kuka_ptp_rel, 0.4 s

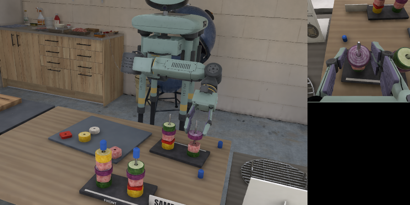R joints 9 107 -88 98 -124 93 92, 803 321 111, 77 -7 -63, -9 -100 0, 51. Torso joints 584. Base. Camera 1672 429 526, -89 -28 -35, -31 95 5

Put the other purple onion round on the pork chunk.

PTP_REL {A1 0.01, A2 -1.36, A3 -1.59, A4 0.93, A5 -1.52, A6 -0.61, A7 1.52}
GRIP(45.6)
